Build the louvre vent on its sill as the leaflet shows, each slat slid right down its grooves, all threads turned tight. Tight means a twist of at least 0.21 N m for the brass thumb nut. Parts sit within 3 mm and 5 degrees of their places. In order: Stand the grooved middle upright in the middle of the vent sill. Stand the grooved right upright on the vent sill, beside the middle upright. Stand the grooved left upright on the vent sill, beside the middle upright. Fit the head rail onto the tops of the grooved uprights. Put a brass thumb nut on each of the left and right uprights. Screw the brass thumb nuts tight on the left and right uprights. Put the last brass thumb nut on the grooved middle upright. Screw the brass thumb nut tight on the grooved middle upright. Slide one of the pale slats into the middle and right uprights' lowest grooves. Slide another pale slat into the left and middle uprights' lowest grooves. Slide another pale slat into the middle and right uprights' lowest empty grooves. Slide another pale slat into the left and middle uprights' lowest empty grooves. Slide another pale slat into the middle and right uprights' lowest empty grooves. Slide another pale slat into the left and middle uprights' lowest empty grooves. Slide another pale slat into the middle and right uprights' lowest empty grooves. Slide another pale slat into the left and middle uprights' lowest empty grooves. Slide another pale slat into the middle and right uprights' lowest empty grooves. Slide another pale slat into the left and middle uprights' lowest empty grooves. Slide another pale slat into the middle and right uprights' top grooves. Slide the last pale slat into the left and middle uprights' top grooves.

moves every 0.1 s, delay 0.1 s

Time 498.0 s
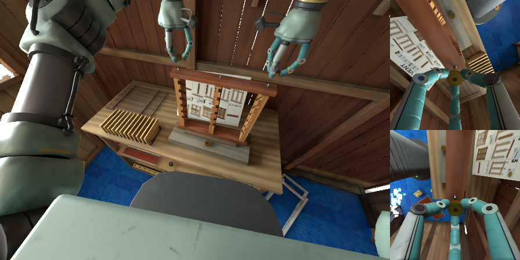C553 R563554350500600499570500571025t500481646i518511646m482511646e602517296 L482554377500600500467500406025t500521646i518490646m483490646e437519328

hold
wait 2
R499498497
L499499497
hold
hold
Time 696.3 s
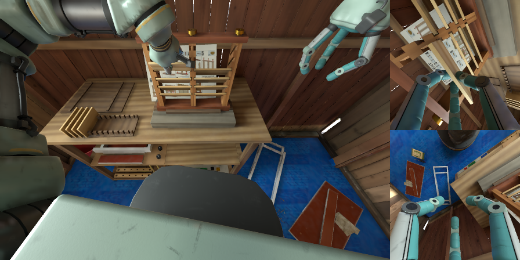C553 R581543334501600500456501590048t500467647i528516647m472516647e614502275 L475558372496572570501570428012t500510648i513491647m487491647e408516319

L499518516
L499519518
L500517517
L500515515
L500509509
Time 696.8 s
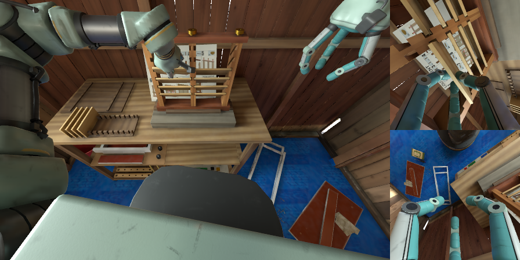C553 R581543334501600499456501590048t500467647i528516647m472516647e614502275 L475567380496572570501570428012t500510648i513491647m487491647e409522322

hold
hold
hold
L499499499t500491495i497505498m503505498
L499500500t500497498i499502499m501502499
Lt500501500i501500500m499500500
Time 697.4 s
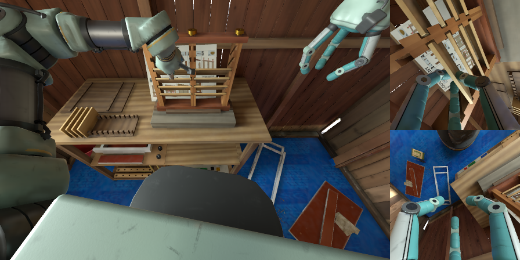C553 R581543334501600500456501590048t500467647i528516647m472516647e614502275 L475569382497571570501570429012t500510648i513491647m487491647e409524323

L500498498t500502500i502499500m498499500
L500490490t500503500i503499500m497499500
L498482481t500504500i504498500m496498500
L486482475499499498500t500509499i507497500m493497500e484494490
L470489475497496496500i504499500m496499500e471501485
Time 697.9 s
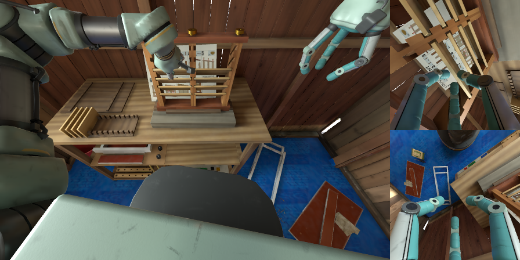C553 R581543334501600499456501590048t500467647i528516647m472516647e614502274 L475567379497571570501570429019t500514648i516489647m484489647e408522322

L454503481495492492500t500504499i501501500m500501500e458515481
L444514488493488489500i498502500m502502500
L439522492491484487500
L438524494489482486500
L439523494488480485500
